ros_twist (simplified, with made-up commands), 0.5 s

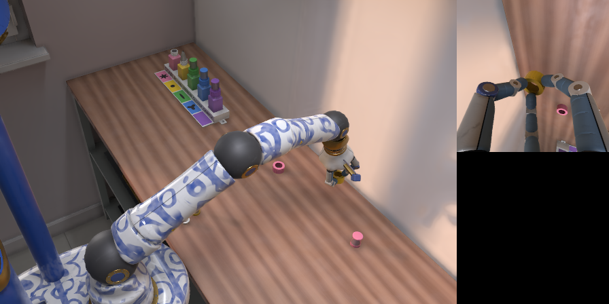R 738 36 133, 34 10 -94, -78 59 -22, 25, tips 0 -18 145, 21 11 146, -18 7 145. Base. Camera -34 -607 1110, 38 62 -69, 85 -52 1

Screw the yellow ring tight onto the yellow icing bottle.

twist: {linear: {x: -0.105, y: 0.129, z: 0.145}, angular: {x: 0.02, y: -0.01, z: 0.50}}
gripper: {position: 0.010}
thumb: {thumb_x: 0.000, thumb_y: 0.000, thumb_z: 0.000}
index: {index_x: 0.000, index_y: 0.000, index_z: 0.000}
middle: {middle_x: 0.000, middle_y: 0.000, middle_z: 0.000}
cmd_vel: {linear: {x: 0.000, y: 0.000}, angular: {z: 0.000}}
